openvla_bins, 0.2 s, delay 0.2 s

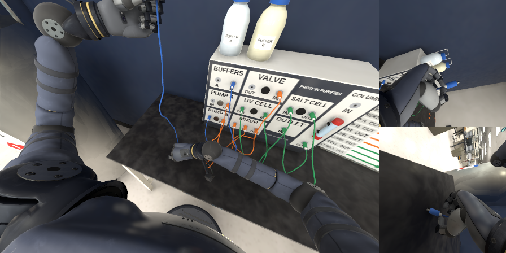R -52 135 635, -17 9 98, -97 14 -18, 13, tips 17 27 106, 18 66 108, 6 44 74, -10 40 66, -21 39 60. L -56 -265 256, 91 7 -40, -38 55 -75, 0, tips 18 -36 107, 19 -51 108, 7 -45 64, -10 -43 57, -22 -41 52. Base. Head 21 52. Camera 618, 0 -62 -78

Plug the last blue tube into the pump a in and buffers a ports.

127 127 131 128 128 128 25 128 130 128 128 127 128 128 128 128 128 128 127 128 128 128 128 128 128 128 128 128 1 128 128 128 128 128 128 128 128 128 128 128 128 128 128 128 128 128 128 128 128
